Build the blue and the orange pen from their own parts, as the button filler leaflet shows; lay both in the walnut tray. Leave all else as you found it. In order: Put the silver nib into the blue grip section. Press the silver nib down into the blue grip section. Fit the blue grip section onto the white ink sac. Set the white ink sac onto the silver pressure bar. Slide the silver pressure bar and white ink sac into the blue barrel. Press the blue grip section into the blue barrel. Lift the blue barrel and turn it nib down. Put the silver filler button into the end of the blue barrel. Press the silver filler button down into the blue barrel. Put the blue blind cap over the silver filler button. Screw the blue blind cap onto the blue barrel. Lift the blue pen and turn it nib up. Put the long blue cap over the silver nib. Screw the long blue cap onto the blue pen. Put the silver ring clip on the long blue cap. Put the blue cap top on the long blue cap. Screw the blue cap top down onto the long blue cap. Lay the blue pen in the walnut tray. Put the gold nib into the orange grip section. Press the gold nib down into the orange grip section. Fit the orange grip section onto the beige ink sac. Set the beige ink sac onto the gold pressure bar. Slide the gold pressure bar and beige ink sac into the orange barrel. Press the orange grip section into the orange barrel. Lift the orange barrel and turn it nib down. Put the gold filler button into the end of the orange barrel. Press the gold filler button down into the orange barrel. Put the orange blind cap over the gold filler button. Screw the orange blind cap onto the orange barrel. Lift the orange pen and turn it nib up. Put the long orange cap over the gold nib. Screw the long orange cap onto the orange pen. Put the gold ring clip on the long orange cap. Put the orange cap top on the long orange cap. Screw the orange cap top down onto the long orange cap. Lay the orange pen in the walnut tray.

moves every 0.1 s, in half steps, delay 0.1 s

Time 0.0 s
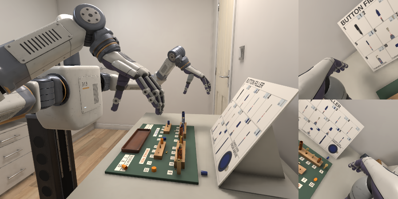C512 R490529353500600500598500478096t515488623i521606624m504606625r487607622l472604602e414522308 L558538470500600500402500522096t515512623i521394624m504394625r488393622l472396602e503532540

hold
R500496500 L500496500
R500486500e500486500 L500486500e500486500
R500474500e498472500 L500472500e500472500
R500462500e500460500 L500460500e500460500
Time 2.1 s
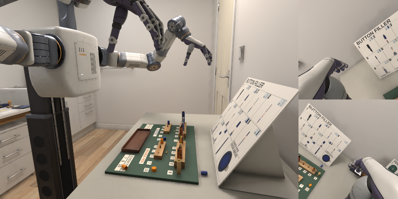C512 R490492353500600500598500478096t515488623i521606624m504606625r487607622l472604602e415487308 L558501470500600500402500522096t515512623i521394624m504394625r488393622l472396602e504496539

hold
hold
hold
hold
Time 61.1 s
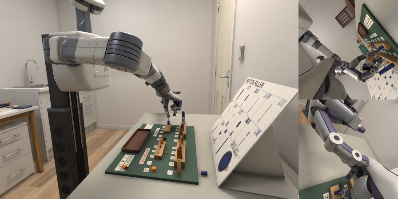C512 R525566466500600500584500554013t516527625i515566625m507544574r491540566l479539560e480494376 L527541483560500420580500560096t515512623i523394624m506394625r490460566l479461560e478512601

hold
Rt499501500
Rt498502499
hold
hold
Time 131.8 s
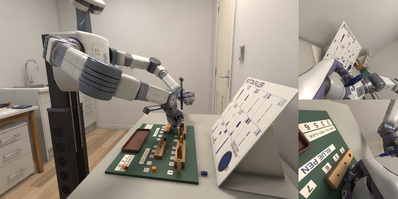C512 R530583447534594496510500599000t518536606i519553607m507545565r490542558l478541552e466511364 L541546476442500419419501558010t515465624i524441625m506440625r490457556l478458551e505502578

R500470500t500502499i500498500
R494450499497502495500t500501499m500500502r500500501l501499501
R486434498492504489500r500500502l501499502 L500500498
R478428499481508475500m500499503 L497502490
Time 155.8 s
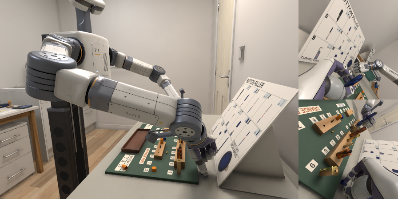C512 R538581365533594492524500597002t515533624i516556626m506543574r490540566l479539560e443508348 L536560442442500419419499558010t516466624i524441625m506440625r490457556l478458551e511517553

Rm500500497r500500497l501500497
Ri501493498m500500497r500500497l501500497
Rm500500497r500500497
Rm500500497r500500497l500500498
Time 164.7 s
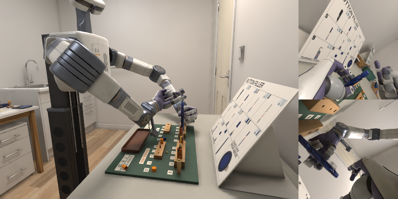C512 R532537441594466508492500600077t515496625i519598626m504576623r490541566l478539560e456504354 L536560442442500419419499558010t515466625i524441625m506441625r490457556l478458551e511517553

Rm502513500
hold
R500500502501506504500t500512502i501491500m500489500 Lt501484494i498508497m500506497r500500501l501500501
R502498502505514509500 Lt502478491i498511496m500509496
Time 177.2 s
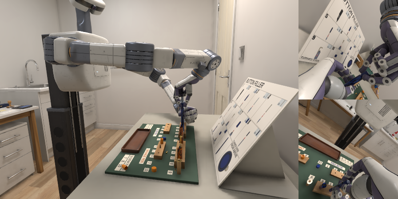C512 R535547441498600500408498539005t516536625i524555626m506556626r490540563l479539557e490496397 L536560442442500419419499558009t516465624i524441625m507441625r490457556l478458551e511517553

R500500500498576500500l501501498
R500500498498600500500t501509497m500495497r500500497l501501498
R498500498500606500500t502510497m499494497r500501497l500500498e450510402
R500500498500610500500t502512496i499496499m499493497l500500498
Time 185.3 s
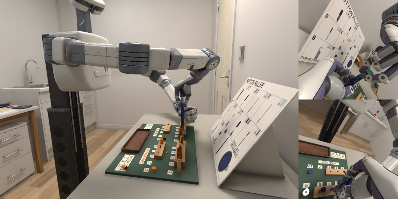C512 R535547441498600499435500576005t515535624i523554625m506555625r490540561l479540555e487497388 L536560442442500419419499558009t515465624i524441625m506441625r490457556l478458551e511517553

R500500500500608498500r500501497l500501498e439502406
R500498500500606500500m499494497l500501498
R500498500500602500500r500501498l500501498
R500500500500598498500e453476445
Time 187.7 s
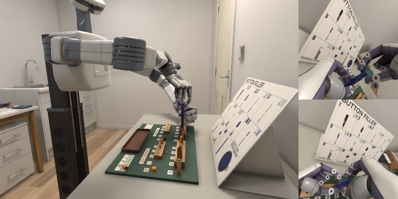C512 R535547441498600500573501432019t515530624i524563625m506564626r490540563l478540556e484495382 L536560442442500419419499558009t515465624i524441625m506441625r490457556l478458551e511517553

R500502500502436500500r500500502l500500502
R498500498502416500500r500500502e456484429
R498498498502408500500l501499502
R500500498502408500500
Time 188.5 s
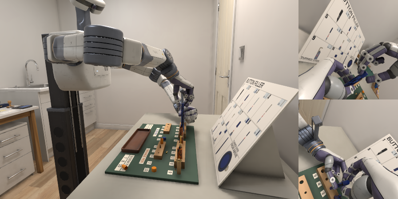C512 R535547441498600498593503536018t515530624i524563625m506564626r490540566l479539559e470492363 L536560442442500419419499558009t515465624i524441625m506441625r490457556l478458551e511516553

hold
R502500502502494500500
Re502490500
R500500500500500500500
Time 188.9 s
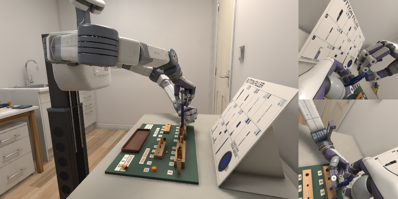C512 R535547441499600500584501554018t515530624i524563625m506564626r490540566l479539559e467492360 L536560442442500419419499558009t515465624i524441625m506441625r490457556l478458551e511517553

hold
hold
R498500498502488498500
R498502498502474498500
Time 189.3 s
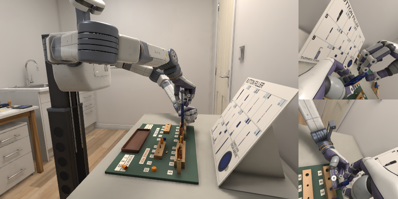C512 R535547441499600500582500557018t515530624i524563625m506564626r490540566l479539559e467490360 L536560442442500419419499558009t515465624i524441625m506441625r490457556l478458551e511517553

R498502498502454498500
R500502500500434500500
R500500500500424500500
R502500500500416498500e519540523
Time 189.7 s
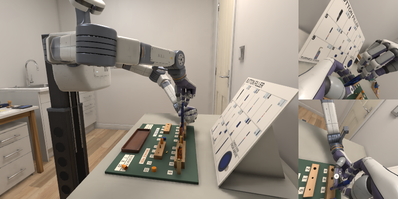C512 R535547440499600500552500586018t515530624i524563625m506564626r490540566l479539559e467493360 L536560442442500419419499558009t515465624i524441625m506441625r490457556l478458551e511517553

R500500500500410498500
R500502500500402500500
R500500502500394500500
R502500502500388500500e563500584
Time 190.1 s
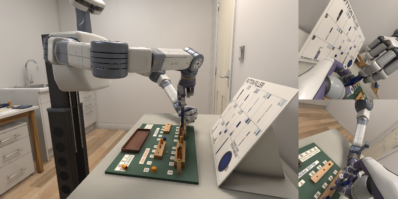C512 R535547440500600500485499599018t515530624i524563625m506564626r490540566l479539559e476500371 L536560442442500419419499558009t515465624i524441625m506441625r490457556l478458551e511517553

R502500502500386498500
R500500500500386498500
R500500500498386500500e554478605
R500500498498412500500
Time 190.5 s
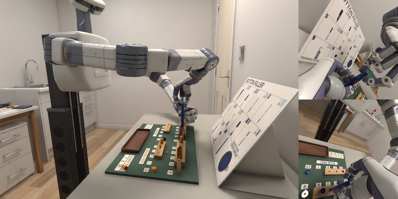C512 R534547441500600502417499556018t515530624i524563625m506564626r490540566l479539559e488497390 L536560442442500419419499558009t515465624i524441625m506441625r490457556l478458551e511517553

R502498500498454500500
hold
hold
Rt500505500i500496500m500494500
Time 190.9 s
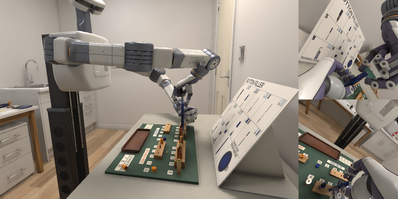C512 R535547441499600501408499538018t515530624i524563625m506564626r490540566l479539559e490496396 L536560442442500419419499558009t515465624i524441625m506441625r490457556l478458551e511517553

hold
R500500500t500505500i500495500m500494500
Rt500499500i500495500m500494500
Rt500499500i500495500m500494500
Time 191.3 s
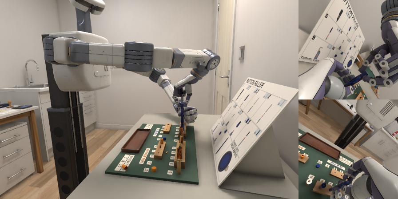C512 R535547441499600501408499539009t515534625i524559625m506557626r490540566l479539559e490496396 L536560442442500419419499558009t515465624i524441625m506441625r490457556l478458551e511517553

Ri500495500m500494499
Ri500495500m500500499
Rt500504499i500499500m500498499
Rt501508498i499499499m500496498r500500499
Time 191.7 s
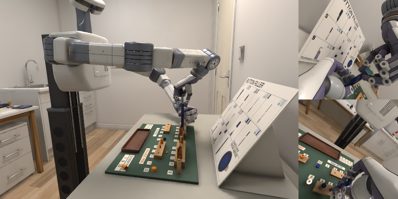C512 R535547441499600501408499539007t515532625i524553626m506555626r490540566l479539559e490496396 L536560442442500419419499558009t515465624i524441625m506441625r490457556l478458551e511517553

Rt501511497i499498498m500494497r500500497l500500497
R500500500500522500500t500506498i499498499m500495498
R500502500500564500500t500507498r500500497
R500500498500594500500t500508498i499497499m499495498r500500497l501501498e462514416
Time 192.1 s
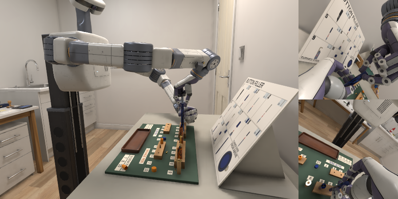C512 R535547441500600501413499549006t515534624i524554625m507554626r491540563l479539557e489496394 L536560442442500419419499558009t515465624i524441625m506441625r490457556l478458551e511517553

R501500496500606500500t501509498m499494498l501501498
R500500498500608500500t501510497i499496498m499493497r499500497l501501498e441510405
R500500500500610500500t501511497r499500497l500500498
R500500500502606500500m500492496l500500498e437494418
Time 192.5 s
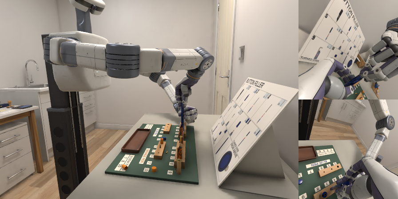C512 R535547440500600499480500598005t515534624i523553625m506554626r490540560l479540554e477499372 L536560442442500419419499558009t515465624i524441625m506441625r490457556l478458551e511517553

R500500500502604500500r500501497l500500498
R500500500502598500500l500501498
R500500500502588500500e465466461
R500500500500582500500
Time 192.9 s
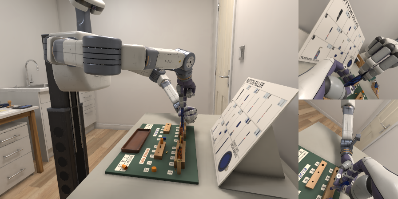C512 R535547440500600500541500591005t515534625i524554625m507554626r490541557l478541552e469497362 L536560441442500419419499558009t515465624i524441625m506441625r490457556l478458551e511517553

R498500502500580500500r500501499l500501499e490482488
R498500502500582500500
R500500500500584500500
R500500500500592500500
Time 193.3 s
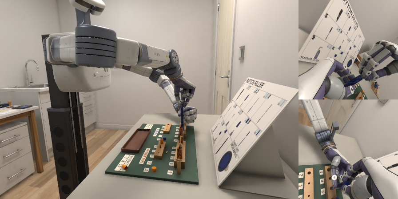C512 R534547440499600501585500553005t515534625i524554625m507554626r490542556l478542551e466492359 L535560442442500419419499558009t515465624i524441625m506441625r490457556l478458551e511517553

R500500502500600500500
R502500502498604500500
R502500502498606502500
R502500502498608502500e560508577
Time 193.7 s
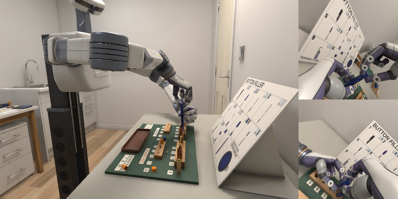C512 R535547440500600501599500485005t515534625i524554625m507554626r490542556l478542551e473494366 L536560442442500419419499558009t515465624i524442625m506441625r490457556l478458551e511517553

R500500502498604502500t500509497i499497499m499493497r500501500
R498500502498568500500t500503499i500499500m499497499
R498498502498528500500t500499500i500501500m500501500r500499500
Rt500497500i500503500m500503500r500499500
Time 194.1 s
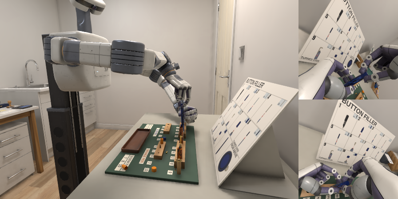C512 R535547441500600501573501432007t515533625i524555625m507555626r490542556l478542551e483497381 L536560442442500419419499558009t515465624i524442625m506441625r490457556l478458551e511517553

Rt500495500i500505500m501505500
Rt500494500i500508500m500510499r500498502l500499501
Rt500498500r500499506l501498505
Rt500501500m499504499r500499505l500498504
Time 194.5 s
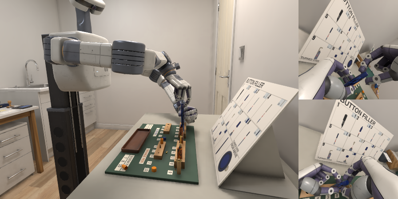C512 R535547441500600501573500431019t515528625i524561625m507562626r490540557l478541551e483497381 L536560442442500419419499558009t515465624i524442625m506441625r490457556l478458551e511517553

R500500500500496500500l501498506
R500502500500466500500m499498500r500501504
R500502498500432500500m500499500r500500504l501500504
R501500496500414500500r500501503l500500502e455482431
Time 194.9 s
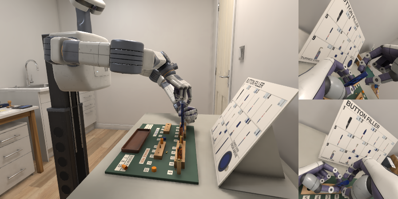C512 R535547441500600501583500444019t515530625i524564625m506564625r490540563l479539558e482497379 L536560442442500419419499558009t515465624i524442625m506441625r490457556l478458551e511517553

R500500498500410500500r500500502
R500500500502410498500
R500500502502408498500e451488444
R500500500502408500500
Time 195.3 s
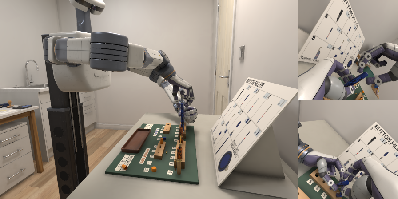C512 R535547440500600500600500506019t515530625i524564625m507564625r491541566l479539559e472494366 L536560442442500419419499558009t515465624i524442625m506441625r490457556l478458551e511517553

R500498498502414498500
R502498498502442498500
hold
hold
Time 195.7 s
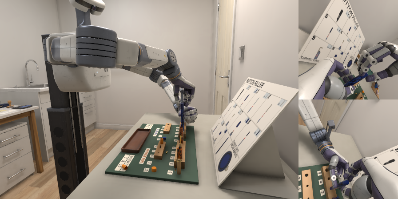C512 R535547440500600501585500553019t515530625i524564625m507564625r491541566l479539559e466492359 L536560442442500419419499558009t515465624i524442625m506441625r490457556l478458551e511517553

hold
R500502500500470500500e497484495
R500502500500438500500
R502498498500424500500
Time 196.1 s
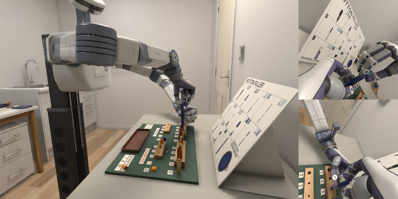C512 R535547440500600500576500565019t515530625i524564625m507564625r491540566l479539559e466491359 L536560442442500419419499558009t515465624i524442625m506441625r490457556l478458551e511517553

R500502500502420500500 Lt503479493m500510495
R500500500502418500500e523520524
R500500500500412498500
R500498502500404498500
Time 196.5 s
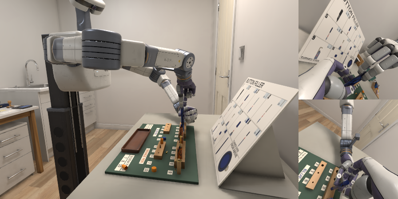C512 R535547440499600501528500596019t515530625i524564625m507564625r491540566l479539559e469494362 L536560442442500419419499558009t515465624i524442625m506441625r490457556l478458551e511517553

R500500502500400500500e551512564
R500502502500400500500
R502500500500400498500
R500500500500398498500
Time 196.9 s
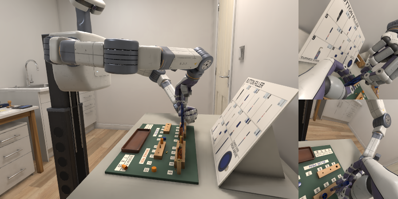C512 R535547441500600501458499591019t515530625i524564625m507564625r491541566l479539559e479497374 L536560442442500419419499558009t515465625i524442625m506441625r490457556l478458551e511517553

R500500500498400500500e547486592
R500500500498404500500
R502500500498436500500
hold
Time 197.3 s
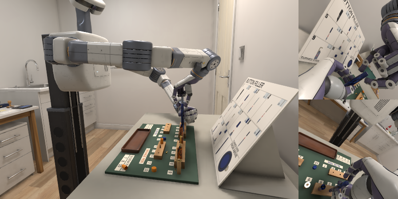C512 R534547441499600502410498543019t515530625i524564625m507564625r491541566l479539559e489495392 L536560442442500419419499558009t515465625i524442625m506441625r490457556l478458551e511517553

R501500496
Rt500505500i500496500m500495500
hold
Rt500505500i500496500m500495500
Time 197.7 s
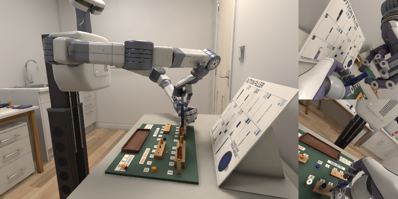C512 R535547440499600501408499539014t515532625i524562625m507561625r491541566l479539559e490495396 L536560442442500419419499558009t515465625i524442625m506441625r490457556l478458551e511517553

Rt500503500i500496500m500495500
Rt500500499i500496500m500495500
R500500500500498500500t500499500i500496501m500495500
Ri500495500m500500499
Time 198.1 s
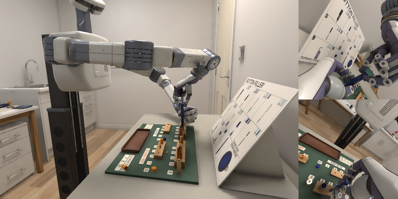C512 R535547441499600501408499539008t515534625i524557625m507556626r491541566l479539559e490495396 L536560442442500419419499558009t515465625i524442625m506441625r490457556l478458551e511517553

Ri500494500
Rt500506499i499498499m500497499
Rt501511497i499497498m499493498r500500498l500501498
R500500498500506500500t501512496r500500497l501500497
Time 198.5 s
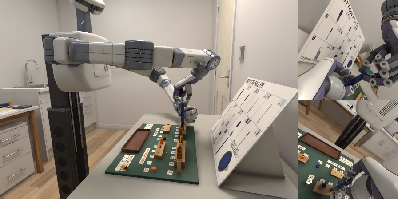C512 R535547441499600501408499538006t515534625i524554626m507555625r491541566l479539559e490495396 L536560442442500419419499558009t515465625i524442625m506441625r490457556l478458551e511517553

R500502500500540500500t501512496i499495498m499493497l501501497e485500463
R500502500500582500500t502513495i498493497r499500497l501501498
R498500498500606500500t502515495i498492497m500493497r499500497l500500498
R499500496500612500500t502516494i497491496m500492496l500500498e446508399
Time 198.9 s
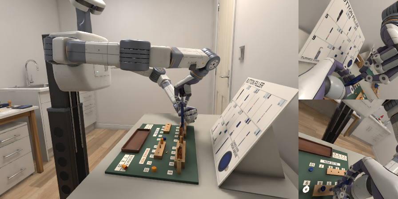C512 R535547441500600500429500570003t515536624i524554625m506554625r490541562l479540556e487495389 L536560442442500419419499558009t515465625i524442625m506441625r490457556l478458551e511517553

R498500498500610500500t502518493i497490496m500491495r500500497l500500498 Lt502478491i499509497
R500500500502612500500t502519493l500501498
R500500502502606500500r500501497l500501498e442486427
R498498500502598500500l500501498e455462445
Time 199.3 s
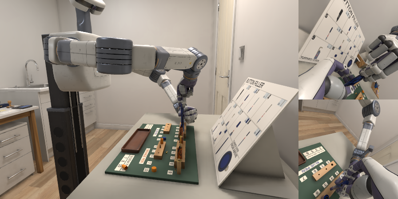C512 R535547440500600500500500600003t515536624i524555625m507553625r490540559l478541553e475496369 L536560442442500419419499558009t515465624i525441625m506441625r490457556l478458551e511517553

R498498500502590500500
R498500502502582500500m499490495r500501498l500501499e476450472
R498500502500576500500
R498500502500574502500e493494493 Le500498500
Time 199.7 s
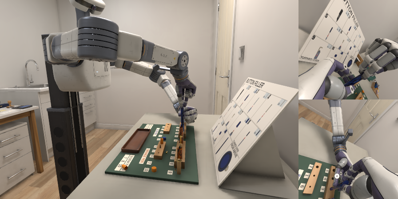C512 R535547440500600501559500581004t515536624i524555625m507554625r490542557l478542551e467488360 L536560442442500419419499558009t515465624i525441625m507441625r490457556l478458551e511517553

R498500502500578502500e496542497 Le500498498
R498500502500582500500e505566509
R500500500500594500500e519556523
R500500502500600500500
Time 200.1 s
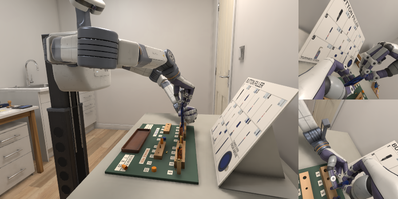C512 R535547440500600501593500536004t513536624i524554625m507554626r490542556l478542551e467493360 L536560442442500419419499558009t515465624i525441625m507441625r490457556l478458551e511517553

R499498504500574500500t505519493m498488494r500501500
R500498502498534500500t506519493i498492497m497487493
hold
R498500498t509519493i499493497m498486493
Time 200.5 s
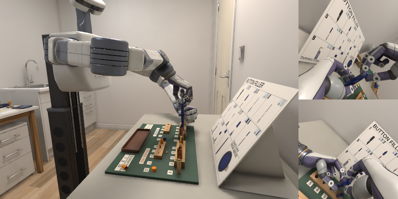C512 R535547441500600501600500494003t511536624i523553625m506555625r490543556l478542551e472497366 L536560442442500419419499558009t516464624i525441625m507441625r490457556l478458551e511517553

Rm501489494
hold
Ri497491496m501491495 Lt502480492m499511495
hold
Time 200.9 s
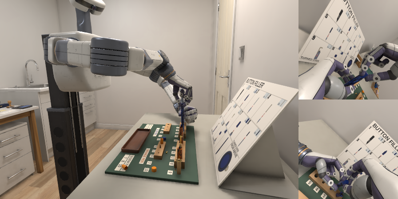C512 R535547440500600500600500494002t514537624i525555625m507552624r490543556l478542551e472497366 L536560442442500419419499558009t516464624i525441625m507440625r490457556l478458551e511517553

hold
R500500502500538500500
R500500502500578502500
R502500502500594502500e549512568
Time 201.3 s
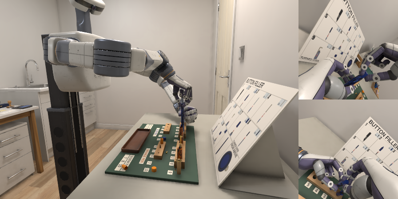C512 R535547440500600501597500477002t514537623i525555625m507552624r490543556l478542551e474498368 L536560442442500419419499558009t516464624i525441625m506440625r490457556l478458551e511517553

R502498502500590500500i496488495e547500569
R498498500498558500500
R498498498498524500500t507515495i497489496m499492496
Rt508517494m499491495
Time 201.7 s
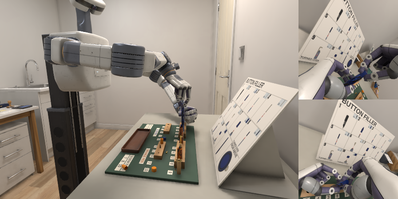C512 R535547441500600501574500432002t513537623i524555626m507552624r490543556l478542551e483499381 L535560442442500419419499558008t516463624i525441625m506440625r490457556l478458551e511517553

Ri497488495
hold
Rt506513495i497490496m499493496 Lt502483495i498509497m499510496
Rt502504499i499497499m500498499 Lt502486495i498508497m499509496
